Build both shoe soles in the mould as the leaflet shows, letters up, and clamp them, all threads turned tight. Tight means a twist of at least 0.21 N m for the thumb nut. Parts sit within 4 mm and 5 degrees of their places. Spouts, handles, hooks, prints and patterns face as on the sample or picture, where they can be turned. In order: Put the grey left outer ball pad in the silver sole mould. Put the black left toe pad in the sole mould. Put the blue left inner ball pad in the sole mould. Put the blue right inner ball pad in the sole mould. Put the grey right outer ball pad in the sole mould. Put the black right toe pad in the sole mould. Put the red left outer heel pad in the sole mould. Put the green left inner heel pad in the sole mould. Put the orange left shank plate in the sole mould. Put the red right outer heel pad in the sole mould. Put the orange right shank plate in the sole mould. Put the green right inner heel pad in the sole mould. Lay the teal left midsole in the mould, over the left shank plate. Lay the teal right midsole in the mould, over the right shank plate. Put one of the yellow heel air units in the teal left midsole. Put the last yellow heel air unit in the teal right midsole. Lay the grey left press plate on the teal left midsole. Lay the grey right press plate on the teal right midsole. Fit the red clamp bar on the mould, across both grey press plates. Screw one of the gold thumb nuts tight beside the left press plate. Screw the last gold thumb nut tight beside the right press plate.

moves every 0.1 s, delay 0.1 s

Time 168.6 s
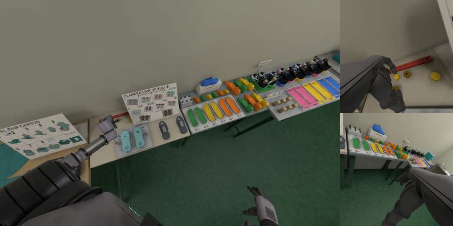C564 R598675213500600500553500585096t515488623i526605624m505606625r484606622l460602603e579602114 L386716332501600500570499428027t515482608i524424609m505456574r489460566l473463559e380632243 E532564

L463523519500461501500t500499500i500501500m500501500r500499500
L472530514500470501500t500499500i500502500m500500499r500499500
L485533507499482501500t500496499i499505499m500500498r500500498l500499498
L494530503499492501500t500502500i500501500m500499500r500501500l500500501
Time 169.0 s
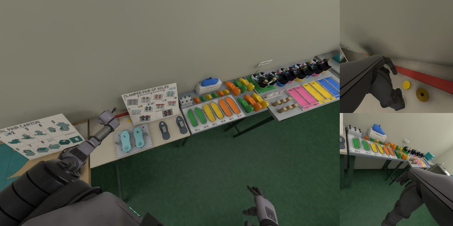C564 R598675213500600500553500585096t515488623i526605624m505606625r484606622l460602603e579602114 L371724340501600501597499474022t516479608i523426609m505457574r489459566l473463559e394639259 E532564

L499524500m500500501l500500501
L501515499i500498501
L501508500
hold
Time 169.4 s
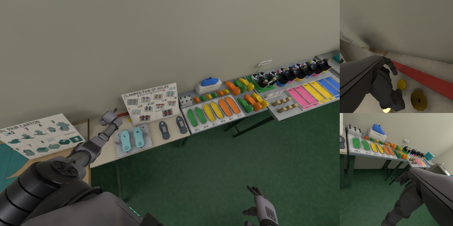C564 R598675213500600500553500585096t515488623i526605624m505606625r484606622l460602603e579602114 L369733340500600500598500481023t516480608i523428609m505456574r489460565l473462559e404642266 E532564

hold
hold
L500505500t500498500i500502500
L501509501t500494500i500505500
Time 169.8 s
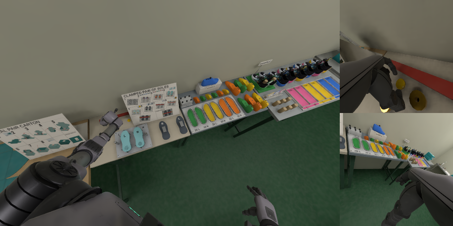C564 R598675213500600500553500585096t515488623i526605624m505606625r484606622l460602603e579602114 L370734340500600500598500481024t515481608i523427609m505457574r489460566l473462560e405642267 E532564

L502509501
L501505501i500505500
Li500505500
Li500505500
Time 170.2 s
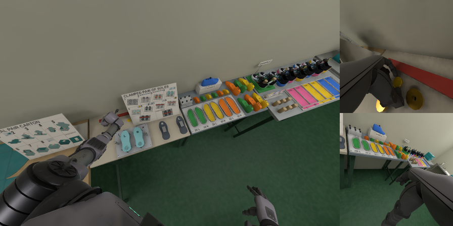C564 R598675213500600500553500585096t515488623i526605624m505606625r484606622l460602603e579602114 L370738341500600500598500481015t516475608i523433609m505457574r489460566l473462560e409643270 E532564

Lt500499500i500505500
Li500505500
Li500501499
Lt501497499i500503498m500500498r500499498l500500498
